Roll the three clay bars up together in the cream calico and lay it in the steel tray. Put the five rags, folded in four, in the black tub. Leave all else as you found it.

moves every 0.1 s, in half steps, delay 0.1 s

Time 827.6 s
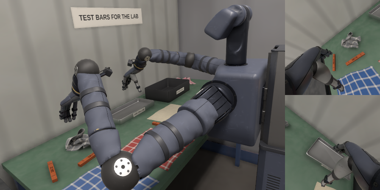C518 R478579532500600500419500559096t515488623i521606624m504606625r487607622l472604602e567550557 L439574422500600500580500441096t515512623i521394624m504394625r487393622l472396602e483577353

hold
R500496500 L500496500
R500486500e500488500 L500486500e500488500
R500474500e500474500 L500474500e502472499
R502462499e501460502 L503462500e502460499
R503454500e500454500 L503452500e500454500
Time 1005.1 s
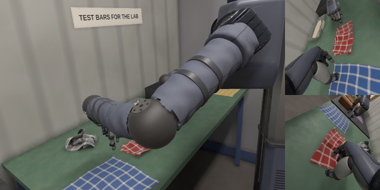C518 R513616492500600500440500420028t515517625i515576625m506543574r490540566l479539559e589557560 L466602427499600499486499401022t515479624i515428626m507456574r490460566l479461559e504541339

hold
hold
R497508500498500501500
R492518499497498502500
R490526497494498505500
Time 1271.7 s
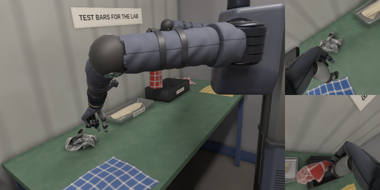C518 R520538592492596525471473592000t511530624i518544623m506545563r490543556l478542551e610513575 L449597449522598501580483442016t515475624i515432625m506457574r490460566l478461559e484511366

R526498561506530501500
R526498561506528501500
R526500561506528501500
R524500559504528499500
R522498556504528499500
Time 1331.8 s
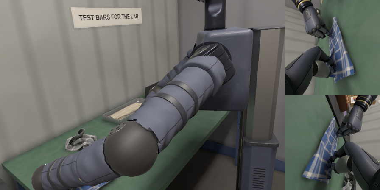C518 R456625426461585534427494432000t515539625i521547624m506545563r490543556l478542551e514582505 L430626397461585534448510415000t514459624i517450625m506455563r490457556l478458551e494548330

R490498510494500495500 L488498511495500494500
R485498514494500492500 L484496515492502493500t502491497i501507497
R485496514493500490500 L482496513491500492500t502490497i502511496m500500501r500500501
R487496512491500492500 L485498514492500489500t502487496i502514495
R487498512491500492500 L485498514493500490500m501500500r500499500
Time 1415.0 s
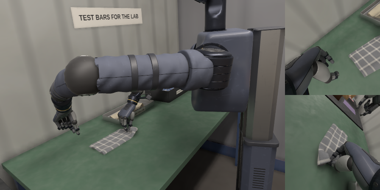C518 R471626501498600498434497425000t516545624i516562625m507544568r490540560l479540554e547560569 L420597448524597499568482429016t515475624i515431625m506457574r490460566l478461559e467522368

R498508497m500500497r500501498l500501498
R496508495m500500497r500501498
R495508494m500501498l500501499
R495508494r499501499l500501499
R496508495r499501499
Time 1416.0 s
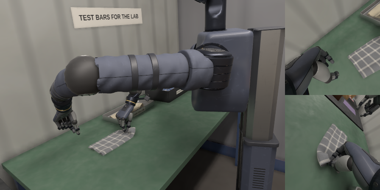C518 R469626499498600498434498425000t516545624i516560625m507545563r490543556l478541551e544561567 L420597448524597499568482429016t515475624i515431625m506457574r490460566l478461559e467522368

hold
R500508500
hold
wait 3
R500498500i501493498
R499490498t501509497i501494498
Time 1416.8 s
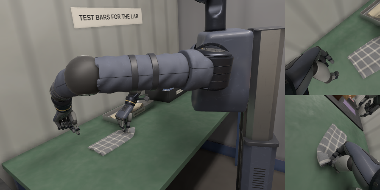C518 R468626498498600498434498425000t516545624i516560625m507545563r490543556l478541551e544561567 L420597448524597499568483429016t515475624i515431625m506457574r490460566l478461559e467522368

R498480497
R499470496t500508497
R495460494
R492454489498502501500t500507497
R488448484i500494498
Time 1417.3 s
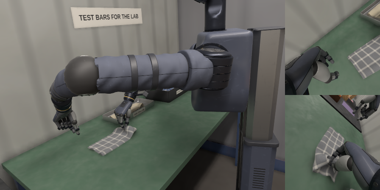C518 R468619497498600498434498425000t516545624i516561625m507545563r490543556l478541551e543559568 L420597448524597499568482429016t515475624i515431625m506457574r490460566l478461559e467522368

R484446482498504501500
R487452482
R489464486500502500500
R494480492500502500500
hold
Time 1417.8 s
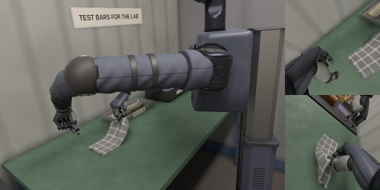C518 R464607493498600498432497427000t515545624i516561624m507545563r490543556l478541551e539556567 L420597448524597499568482429016t515475624i515431625m506457574r490460566l478461559e467521368

hold
hold
R507510502t501509497i501493498
R511520504i501492498 L500500500
R514526505502498499500t501510497
R516528505t501510496e508500504
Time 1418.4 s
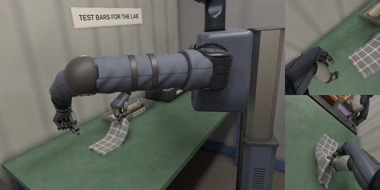C518 R465609493498600497432497427000t515545624i516561625m507545563r490543556l478541551e540557567 L420597448524597499568482429016t515475624i515431625m506457574r490460566l478461559e467522368

R515530506502498499500
R513528508
R512526509500498500500
R510524510500498500500
R511522512500498500500
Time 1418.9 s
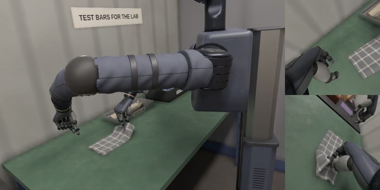C518 R469616495499600498433498426000t515545624i516561625m507545563r490543556l478541551e542558568 L420597448524597499568482429016t515475624i515431625m506457574r490460566l478461559e467522368

R510522510
R507520510500498500500
R507518510
R504516509
R503514508
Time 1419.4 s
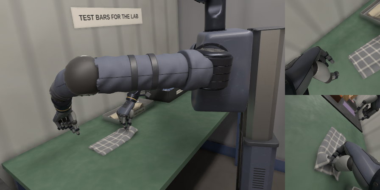C518 R471622498499600498434498425000t515545624i516561625m507545563r490543556l478541551e545559569 L420597448524597499568482429016t515475624i515431625m506457574r490460566l478461559e467522368

R500512507
R499508506
R501504504t501501499i501497499m500500502r500499502l500499501
R504502505t500486501i500506500m500497504r500498505l501498506
Rt499476501i499513501m499499509r500496507l501498505
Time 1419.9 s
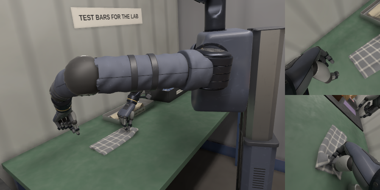C518 R471625500499600498434498425000t515545624i516561625m507545564r490543556l478541551e546560569 L420597448524597499568482429016t515475624i515431625m506457574r490460566l478461559e467522368

R502498503t499477501i499513501m499500508r500498507
R502498503l500500502
Rm500500502r500501503
R503500500m500500502l500500502
R504500502r500500501
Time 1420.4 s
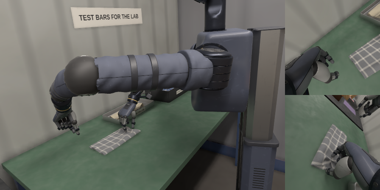C518 R472624501499600498434498425024t515520625i515574625m506543573r490540565l478539557e547559570 L420597448524597499568482429016t515475624i515431625m506457574r490460566l478461559e467522368

R504498502l500500502
R502498503
R502498503
R504498505
R505498504
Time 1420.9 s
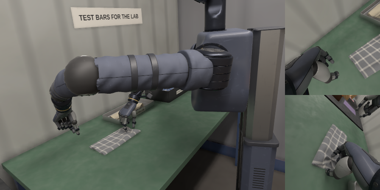C518 R473624501499600498434498425025t515519625i515575625m506543574r490540566l478539559e548559570 L420597448524597499568482429016t515475624i515431625m506457574r490460566l478461559e467522368

R505498504
R504496505
R505492506
R505486506
R506480508
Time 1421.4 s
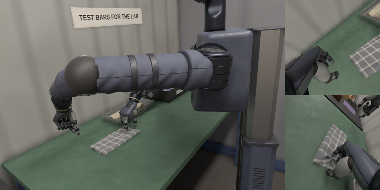C518 R474623502499600498434498425025t515519625i515575625m506543574r490540566l478539559e550558571 L420597448524597499568482429016t515475624i515431625m506457574r490460566l478461559e467522368

R506476508
R508472507t500497500i500503500
R508464507500506500500
R508456507502512499500
R509448508500520497500
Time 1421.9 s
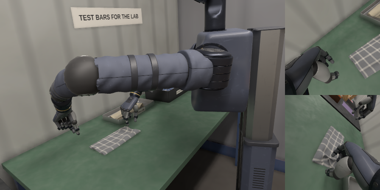C518 R476616505498600499433498426028t515517625i515577625m506543574r490540566l478539559e552555573 L420597448525597499568482429016t515475624i515431625m506457574r490460566l478461559e467522368

R509442508502524499500
R508446507502524499500
R505458504502520499500
R503478500
R502494499
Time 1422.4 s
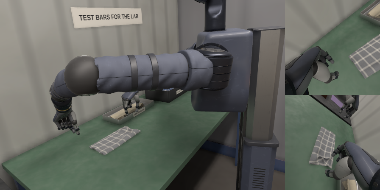C518 R478602506499600500420499440029t515517625i515577625m506543575r490540566l478539559e556550576 L420597448524597499568482429016t515475624i515431625m506457574r490460566l478461559e467522368

hold
hold
R499502498t501507500i500495500 L503502500501506502500t500509500i500492500
R496504495 L505504504501514504500i500491500
R494506495499498498500t500507500i500495500 L506506505501520504500
R492506493t500506500i500495500 L506506505501522504500
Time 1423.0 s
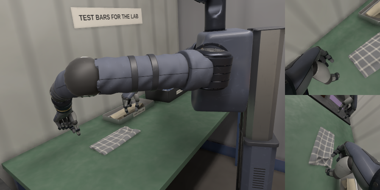C518 R478602506500600500419500441022t515521625i515574625m506543574r490540566l478539559e555550576 L421597449523597499565484425025t515481625i515425625m506457574r490460566l478461559e467523367

R492506493500498500500t500505500i500495500 L508508504501524504500
R494508492500496500500t500505500i500495500 L508508504501526504500
R493508490t500505500i500495500 L509508506502530506500
R493508490500496500500t500505500i500495500 L510508507502530506500
R491508492t500506500i500494500 L510508507502530506500e498512501
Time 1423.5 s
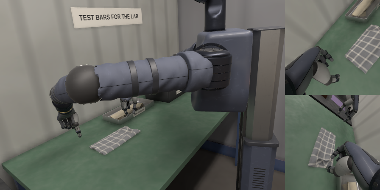C518 R476604504500600500421500439011t515529625i515567626m506543574r490540566l478539559e552552574 L422600450518598495545487412029t515484624i515423625m506457574r490460566l478461559e467527368

R491510492500498500500t500506500i500494500 L512510506502532506500e498514507
R492510489500498500500t499506500i500494500e486500495 L512512506502534506500e498518504
R492510489500496500500t500506500i501494500 L512512506505532506500
R490508490t500506500i501494500 L512512509504532505500
R490510490t500505500i501494500 L512514506504532505500
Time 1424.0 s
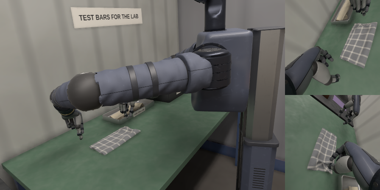C518 R473607501500600500423500437000t515538625i516558626m506543575r490540566l478539559e549552573 L425602452510599493518491402029t515484624i515423625m506457574r490460566l478461559e466532369

R491510492t500502499 L512514509505530504500
R491512492t500507498i501493498m500500499r500500499l501500499 L512516509504530502500
R490512490t501510496i502490496m500500497r500500497l501500497 L513516510504530502500
R490514490i501491497 L516518511505532504500
R490516490t500506498i500495498m500500497r500500497l500500497 L518524514504534502500e498520524
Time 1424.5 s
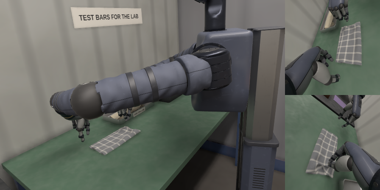C518 R470610499500600500423500436000t515542625i517553626m506544573r490540565l479539558e545555571 L428606454505600495489495401029t515484624i515423625m506457574r490460566l478461559e466538372

R489516488t500505498i500495498m500500497r500500497l500500498 L519528516504536502500e497520530
R489518488501498502500i501496498m500500497r500501498l500501498 L519532518504538502500e500524533
R489520488t501505498 L519534518504536502500
R489520488500500500500t501504499r500501499 L522534519504534499500
R492518489 L520534517504532499500
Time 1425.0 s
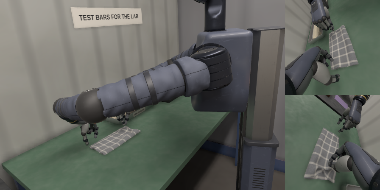C518 R467615496500600500424500436000t515543624i516554626m506544569r490541561l479540555e542558568 L433614459501600498457499410029t515484624i515423625m506457574r490460566l478461559e466545380

R493518490 L516534515503530500500
R494516492i501496499 L512530513503524500500
R495514494 L510526510503516500500
R495512496 L508524507502510499500
R499510498 L504520502500506500500
